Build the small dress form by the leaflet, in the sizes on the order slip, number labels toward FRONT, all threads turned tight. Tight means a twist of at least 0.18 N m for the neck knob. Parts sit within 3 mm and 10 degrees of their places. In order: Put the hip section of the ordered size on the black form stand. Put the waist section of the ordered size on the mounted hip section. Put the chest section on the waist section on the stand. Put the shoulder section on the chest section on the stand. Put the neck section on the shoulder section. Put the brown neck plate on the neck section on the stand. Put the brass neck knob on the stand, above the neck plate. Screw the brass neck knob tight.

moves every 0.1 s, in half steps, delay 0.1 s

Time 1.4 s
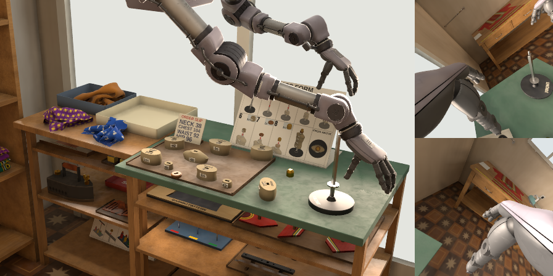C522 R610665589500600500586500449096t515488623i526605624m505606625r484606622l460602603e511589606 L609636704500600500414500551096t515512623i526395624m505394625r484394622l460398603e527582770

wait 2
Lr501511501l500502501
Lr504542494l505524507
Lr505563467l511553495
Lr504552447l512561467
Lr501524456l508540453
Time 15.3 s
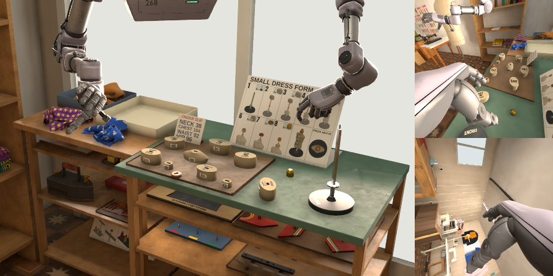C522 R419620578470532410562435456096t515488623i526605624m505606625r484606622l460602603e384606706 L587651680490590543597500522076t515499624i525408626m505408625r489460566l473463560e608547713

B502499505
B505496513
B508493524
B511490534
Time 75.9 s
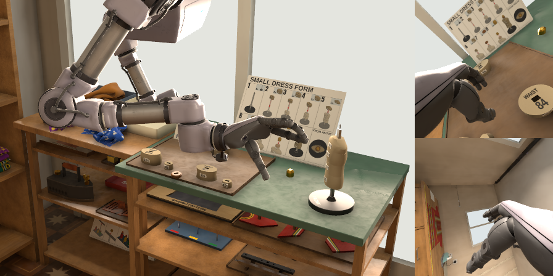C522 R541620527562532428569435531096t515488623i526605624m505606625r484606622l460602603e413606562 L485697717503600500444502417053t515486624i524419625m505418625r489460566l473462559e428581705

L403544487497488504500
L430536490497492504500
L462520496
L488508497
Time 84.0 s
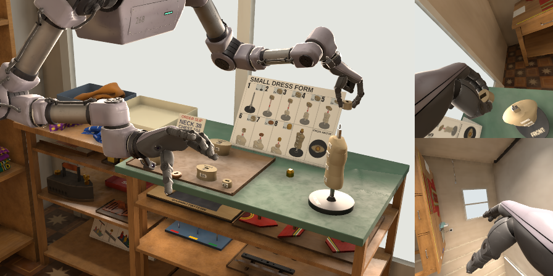C522 R490620506541532415575435512096t515488623i526605624m505606625r484606622l460602603e375606573 L610637665500600500401500487024t514473624i522434625m505434625r488457556l472459551e516606703

hold
hold
hold
L491502487500498500500
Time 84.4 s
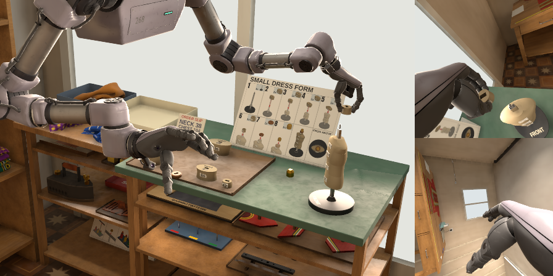C522 R490620506541532415575435512096t515488623i526605624m505606625r484606622l460602603e375606573 L610639665500600500401500488024t514473624i522434625m505434625r488457556l472459551e515608701

L481504472
L475506458
L473508460500498500500
L481510469
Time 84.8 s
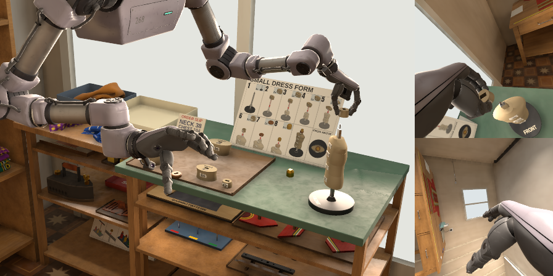C522 R490620506541532415575435512096t515488623i526605624m505606625r484606622l460602603e375606573 L606640659500600500401500487024t514473624i522434625m505434625r488457556l472459551e512612695

L489512481
L495514491
L497518497
L500518500
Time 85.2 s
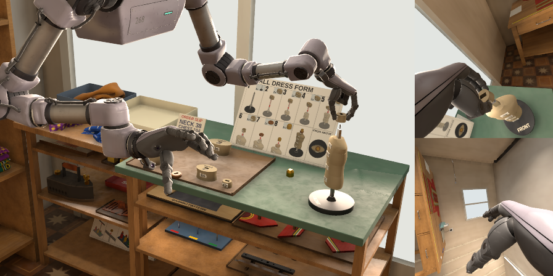C522 R490620506541532415575435512096t515488623i526605624m505606625r484606622l460602603e375606573 L604643655500600500401500486024t514473624i522434625m505434625r488457556l472459551e509616689

L500518500
L500520500
L498520501
L500518500
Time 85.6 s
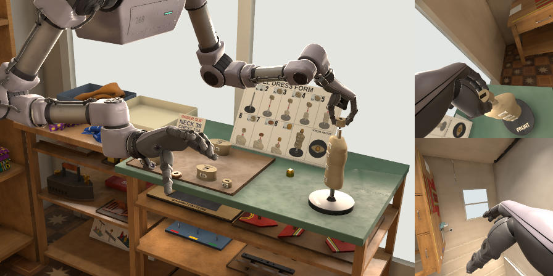C522 R490620506541532415575435512096t515488623i526605624m505606625r484606622l460602603e375606573 L604647655500600500401500486024t514473624i522434625m505434625r488457556l472459551e508616688

L500516500
L500514500
L500510500
L500506500
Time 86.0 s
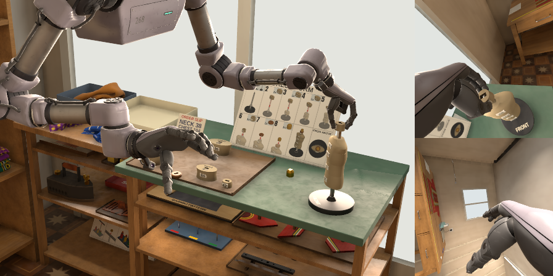C522 R490620506541532415575435512096t515488623i526605624m505606625r484606622l460602603e375606573 L604650655500600500401500486024t514473624i522434625m505434625r488457556l472459551e507617687

hold
hold
hold
L500514500
L500528500
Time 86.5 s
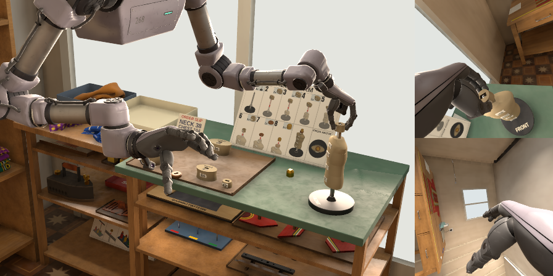C522 R490620506541532415575435512096t515488623i526605624m505606625r484606622l460602603e375606573 L604651655500600500401500486024t514473624i522434625m505434625r488457556l472459551e507617687

L500532500
L500526500t503480494i499511497m500510496
L500514500t501493499i500504499m500504499
Lt500501500i500499500m500499500
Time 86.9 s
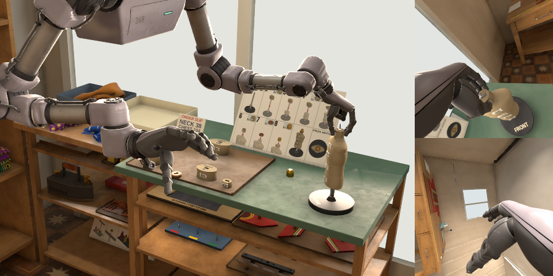C522 R490620506541532415575435512096t515488623i526605624m505606625r484606622l460602603e375606573 L604656655500600500401500486024t515473624i522434625m505434625r488457556l472459551e505618685

hold
Li500499500m500499500
Lt500500499i500499500m500499500
Lt500502500i500497500m500497500
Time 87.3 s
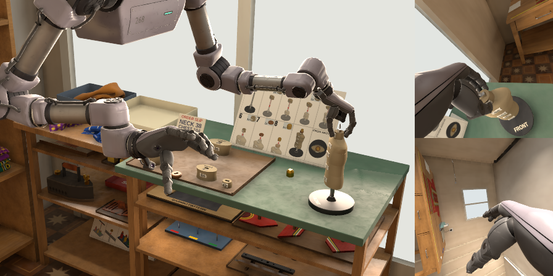C522 R490620506541532415575435512096t515488623i526605624m505606625r484606622l460602603e375606573 L604657655500600500401500486028t515475624i522432625m505432625r488457556l472459551e505618685

Lt500507500i501493500m500493500r500501503l500501502
Lt500509501i501491500m500490500r500502506l501502505
Lt500507500m500493500r500503507l501502506
Li500497500r500501506l501502506
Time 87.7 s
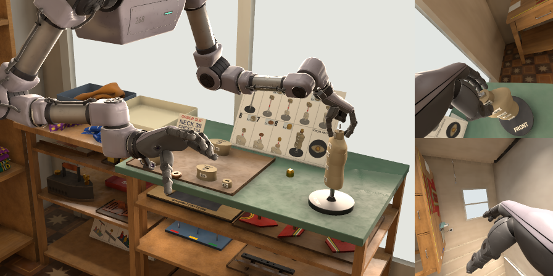C522 R490620506541532415575435512096t515488623i526605624m505606625r484606622l460602603e375606573 L604657655500600500401500486040t515481624i523426625m505426625r488459558l472461553e505618685

Lr500500504l500501504
Lr500500503
Ll500500501
Ll500500501
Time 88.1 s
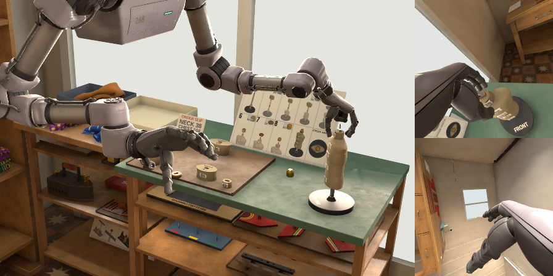C522 R490620506541532415575435512096t515488623i526605624m505606625r484606622l460602603e375606573 L604657655500600500401500486046t514484624i523423625m505422625r489460566l473462559e505618685

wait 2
L500478500
L500454500
L501440502
L500442500
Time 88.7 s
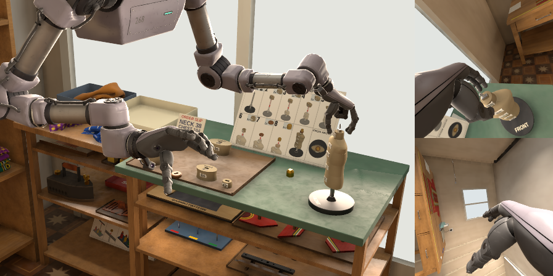C522 R490620506541532415575435512096t515488623i526605624m505606625r484606622l460602603e375606573 L604652655500600500401500486046t514484624i523423625m505422625r489460566l473462559e506617687

L500462500
hold
hold
hold
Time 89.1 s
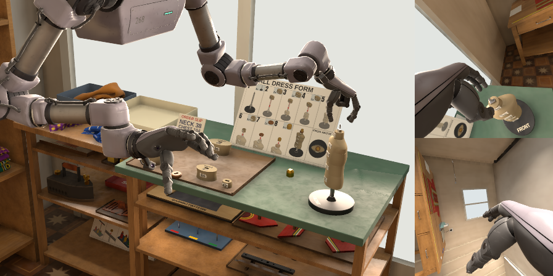C522 R490620506541532415575435512096t515488623i526605624m505606625r484606622l460602603e375606573 L604644655500600500401500486046t514484624i523423625m505422625r489460566l473462559e509616689

Lt500500501i500498500m500501500
Lt501506502i501492502m500509497
Lt501516501i502482501m500526480
Lt500524499i502477499m500532460
Lt500522497i502481497m500522459
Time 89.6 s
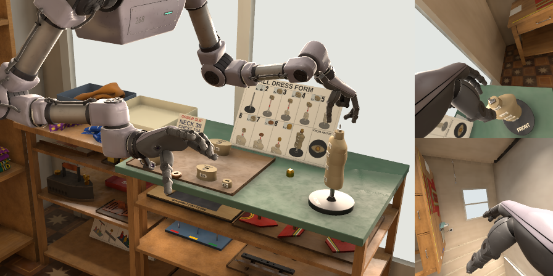C522 R490620506541532415575435512096t515488623i526605624m505606625r484606622l460602603e375606573 L604644655500600500401500486053t515494626i524410627m505441614r489460566l473462559e509616689

Li501489498m500508470
Lm500501487
Lm500501494
Lt500501500
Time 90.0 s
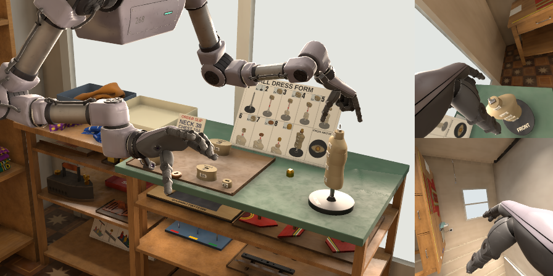C522 R490620506541532415575435512096t515488623i526605624m505606625r484606622l460602603e375606573 L604644655500600500401500486071t515512623i526395624m505456576r489460566l473462559e509616689

hold
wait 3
L480472507500496500500t500491502i500503501
L456448514500492500500t500488502i499507501
L423460527500486500500t500485501i499510501
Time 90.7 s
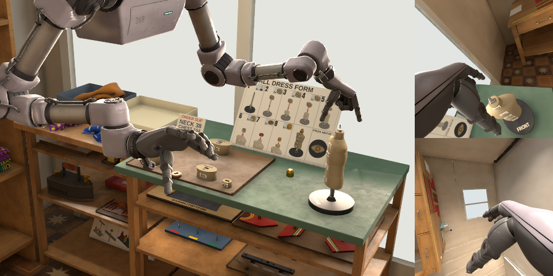C522 R490620506541532415575435512096t515488623i526605624m505606625r484606622l460602603e375606573 L603642655500600500401500485070t515511623i526395625m505456575r489460566l473462559e508616690

L395492535501480502500t500488496i499511500
L378518542500476503500t500490492i499510498
L379532541498476501500t500491488i499510493
L379544541500476500500t500496493i499510489
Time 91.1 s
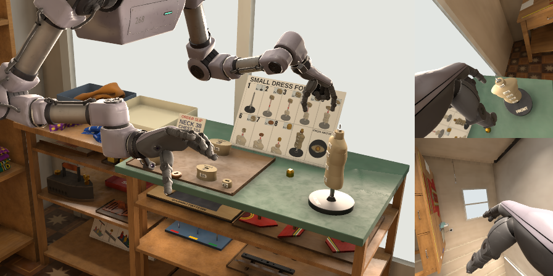C522 R490620506541532415575435512096t515488623i526605624m505606625r484606622l460602603e375606573 L583638662500600500404500473045t515493621i525409625m505456575r489460566l473462559e495614701

L381550539501476502500t500496493i499508488
L385554538500478503500t500497495i500504493
L386556540498478501500t500498499i500501500
L385560538500478500500t501493498i500506499m500500498r500500499l500500499
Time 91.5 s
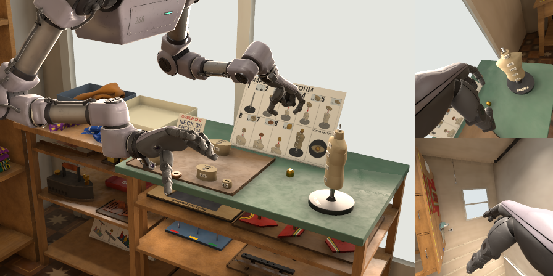C522 R490620506541532415575435512096t515488623i526605624m505606625r484606622l460602603e375606573 L559648670500600500410500457033t515487611i524421613m505456575r489460566l473462559e469610705

L387562537500478500500t500499500i500501500m500500499r500500501l500499500
L389564537500478500500t501495498i500505497m500500498r500500499l500500499
L394564539500480500500t500493499i499506498m500500497r500500497l500500497
L394566536500480500500t500492499i499507498r500500497
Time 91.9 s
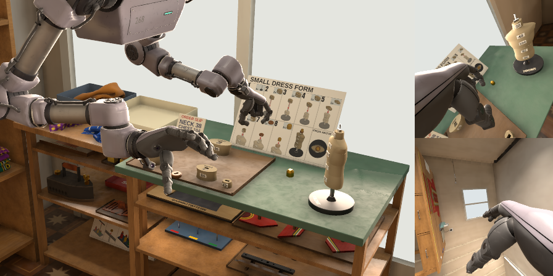C522 R490620506541532415575435512096t515488623i526605624m505606625r484606622l460602603e375606573 L536660678500600500417500444028t516483610i524424612m505456573r489460566l473462559e443602701

L395568535501480502500t499504499i500496499m500500502r500500502l500500501
L395570535500480500500r500500503
L395572535498480501500t500508500
L398572535498480501500
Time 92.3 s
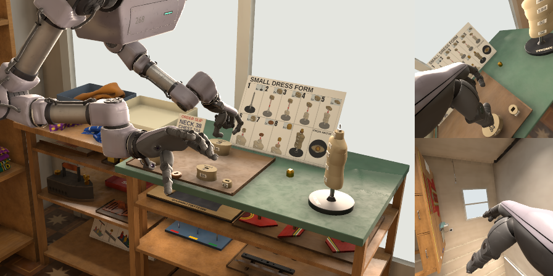C522 R490620506541532415575435512096t515488623i526605624m505606625r484606622l460602603e375606573 L514675686500600500427501432026t515482609i523425610m505457573r489460565l473462558e427591697

L399574537500480500500
L400578534500480500500
L402580534500482500500
L408582532500482500500
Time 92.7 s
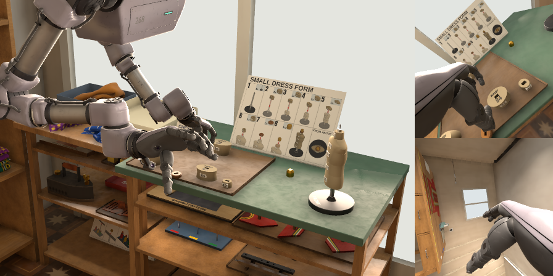C522 R490620506541532415575435512096t515488623i526605624m505606625r484606622l460602603e375606573 L493690693500600500437500422031t516485609i524422610m505456574r489460566l473462559e422587695

L414586529498482501500
L435580522498486501500
L456566517500490500500
L481538509
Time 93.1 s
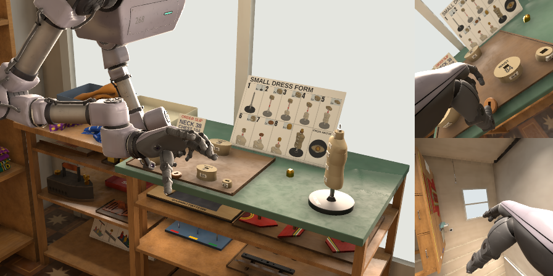C522 R490620506541532415575435512096t515488623i526605624m505606625r484606622l460602603e375606573 L475707699500600500446500416031t516485609i524422610m505456574r489460566l473462559e424590693

hold
hold
hold
L500500500
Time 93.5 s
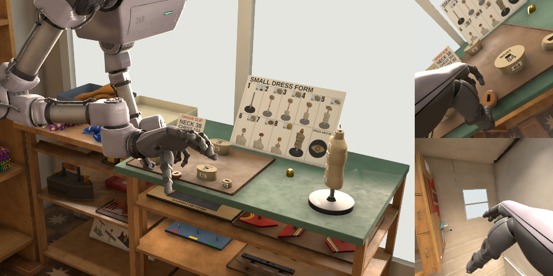C522 R490620506541532415575435512096t515488623i526605624m505606625r484606622l460602603e375606573 L473712700500600500448500415031t516485609i524422610m505456574r489460566l473462559e426593692

hold
L500508500500492500500
L498516501500484500500
L499522498500482500500
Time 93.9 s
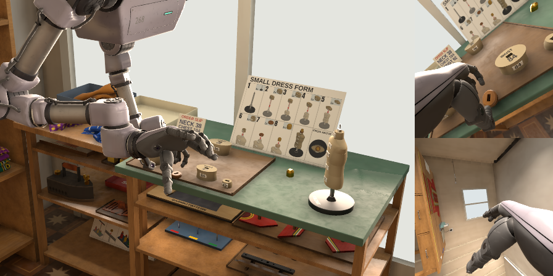C522 R490620506541532415575435512096t515488623i526605624m505606625r484606622l460602603e375606573 L473713700500600500451500413031t516485609i524422610m505456574r489460566l473462559e426594692

L497526500500484500500
L500528500
L500524500t500498499i500502499
L500514500t500495499i500505499
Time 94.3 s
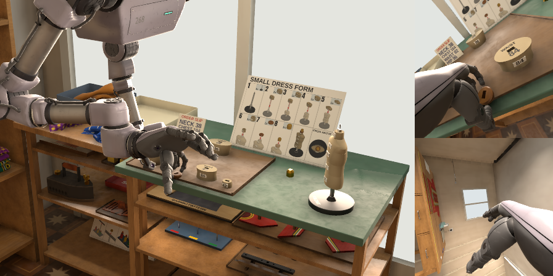C522 R490620506541532415575435512096t515488623i526605624m505606625r484606622l460602603e375606573 L473719700501600500459500409031t516485609i524422610m505456574r489460566l473462559e430598689

Lt500492499i499508500
Lt500489500i499510501
Lt500490500i499511501
Lt500500499i500500501m500500499
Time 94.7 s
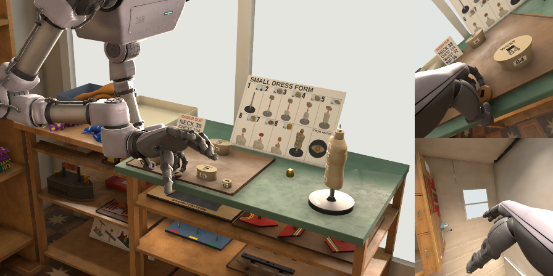C522 R490620506541532415575435512096t515488623i526605624m505606625r484606622l460602603e375606573 L473719700501600501459501409021t515478609i523429609m505456574r489460566l473462559e431599689

Lt501498498i500502499m500500497r500500497l500500498
Lt501495498i500504498
Lt501495499i500504499m500500497r500500497l500500497
L499498498t501494499i500506499m500500497r500500497
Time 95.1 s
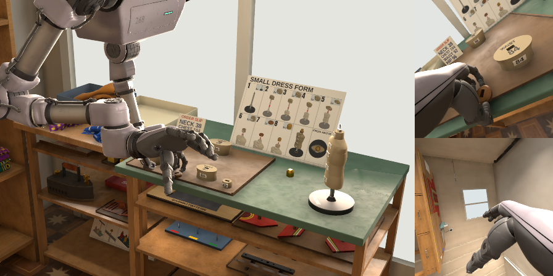C522 R490620506541532415575435512096t515488623i526605624m505606625r484606622l460602603e375606573 L473720700501600501459501409021t515478608i523428608m505456572r489460563l473462557e431599689

L499492498m500500497r500500497l500500498
L499484498m500500497l500500498
L500476500t501494499m500500497r500500497l500500498
L500470500
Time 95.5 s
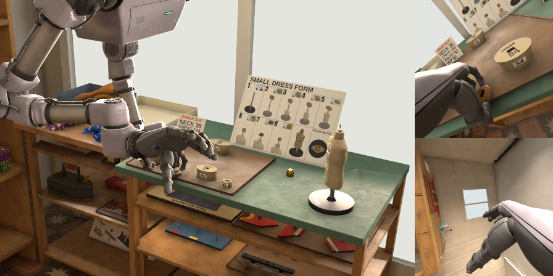C522 R490620506541532415575435512096t515488623i526605624m505606625r484606622l460602603e375606573 L473717700501600500459500409020t515478608i523429609m505456568r489460560l473462555e430598689

L500464500m500500497r500499497l500499498
L500460500
L500462500m500500497l500499498
L500474500m500499498r500499499l500499498
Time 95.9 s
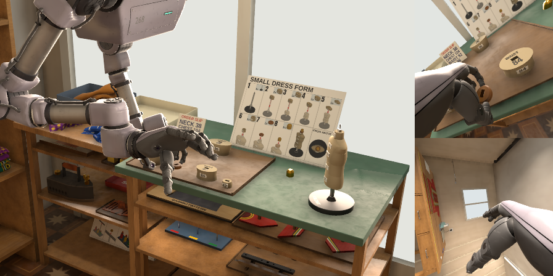C522 R490620506541532415575435512096t515488623i526605624m505606625r484606622l460602603e375606573 L473710700500600500459500409020t515478608i523429609m505456565r488459557l473461553e425593690

hold
hold
Lr500498499l500499499
L504496499
L526478493500510500500
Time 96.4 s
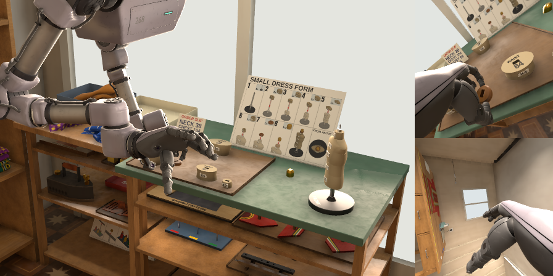C522 R490620506541532415575435512096t515488623i526605624m505606625r484606622l460602603e375606573 L473708700500600500459500409021t515478608i523429609m505455563r488458556l472460551e423591691

L551456485500520500500
L575440477500530500500
L591434471500536500500
L600432469500540500500
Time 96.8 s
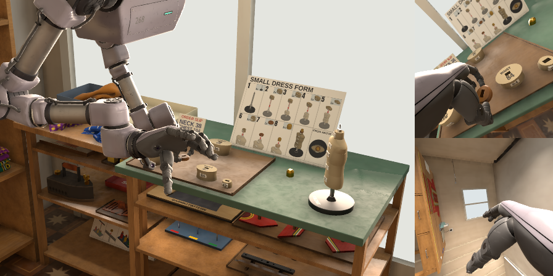C522 R490620506541532415575435512096t515488623i526605624m505606625r484606622l460602603e375606573 L482700697500600500448500415021t515478608i523429609m505455563r488457556l472460550e422588693

L603432469500540500500
L601434471500540500500
L604434468500540500500
L603436469502540499500
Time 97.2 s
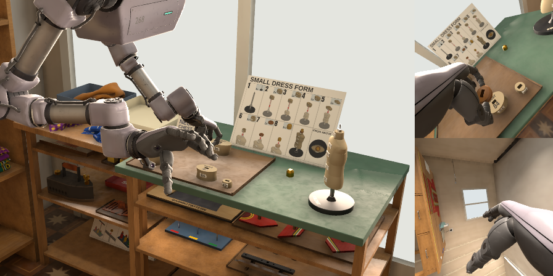C522 R490620506541532415575435512096t515488623i526605624m505606625r484606622l460602603e375606573 L503686691500600500426500432021t515478608i523429609m505455563r488457556l472460550e425588699

L603438469502540499500
L604438468500542500500
L604440468500542500500
L606438467502542499500
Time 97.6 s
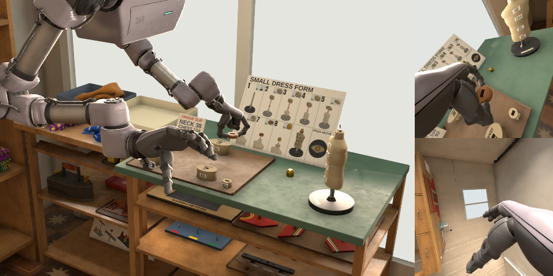C522 R490620506541532415575435512096t515488623i526605624m505606625r484606622l460602603e375606573 L524673684500600500410500456021t515478608i523429609m505455563r488457556l472460550e435591708

L603442469502540499500
L604442468500542500500
L607442468499542498500
L607444468499542498500
